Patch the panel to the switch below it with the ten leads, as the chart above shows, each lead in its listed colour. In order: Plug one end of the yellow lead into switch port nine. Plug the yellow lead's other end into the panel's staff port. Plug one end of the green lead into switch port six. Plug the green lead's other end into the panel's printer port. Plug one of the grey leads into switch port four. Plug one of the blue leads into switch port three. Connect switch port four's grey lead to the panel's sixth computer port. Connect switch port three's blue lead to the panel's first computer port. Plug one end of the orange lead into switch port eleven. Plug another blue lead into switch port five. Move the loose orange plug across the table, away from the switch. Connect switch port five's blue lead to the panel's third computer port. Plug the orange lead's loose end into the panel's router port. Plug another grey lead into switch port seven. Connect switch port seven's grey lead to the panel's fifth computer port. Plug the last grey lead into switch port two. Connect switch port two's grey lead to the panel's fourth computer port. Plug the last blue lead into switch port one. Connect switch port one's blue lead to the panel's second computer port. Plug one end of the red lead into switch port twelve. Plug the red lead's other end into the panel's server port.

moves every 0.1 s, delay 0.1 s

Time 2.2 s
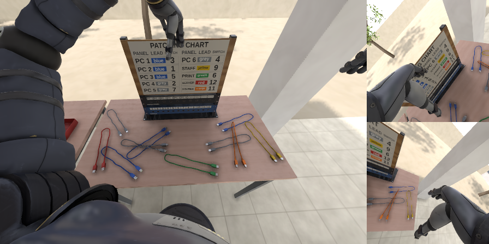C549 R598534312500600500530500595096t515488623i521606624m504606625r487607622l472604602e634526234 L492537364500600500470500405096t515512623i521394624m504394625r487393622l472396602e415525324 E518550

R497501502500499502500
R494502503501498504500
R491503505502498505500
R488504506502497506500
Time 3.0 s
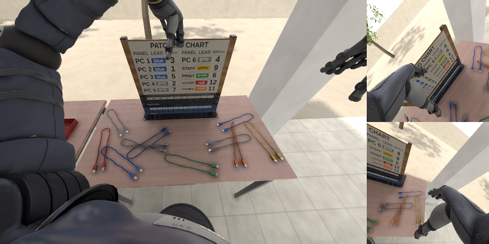C549 R590536316485599503524501597096t515488623i521606624m504606625r487607622l472604602e635528235 L492537364500600500470500405096t515512623i521394624m504394625r487393622l472396602e415525324 E518550

R475503509503495516500e502513506
R474501509503495519500e502514505
R472499508502496521500e502514504
R472497508502496522500e502515504
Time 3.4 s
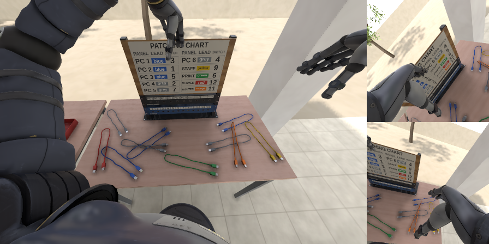C549 R578537320462592504516502599096t515488623i521606624m504606625r487607622l472604602e635534238 L492537364500600500470500405096t515512623i521394624m504394625r487393622l472396602e415525324 E518550

R472494507503496524500e501516505
R473490506502497527500e501519505
R476487505501498529500e501521504
R480484506501498530500e501522503
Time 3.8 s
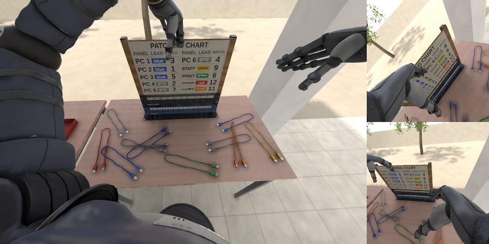C549 R564534323431572504509504600096t515488623i521606624m504606625r487607622l472604602e636541240 L492537364500600500470500405096t515512623i521394624m504394625r487393622l472396602e415525324 E518550

R484480506501499532500e501522501
R489476506499500535500e500524500
R497474506498501536500e500526499
R506473507498503537500e499527498
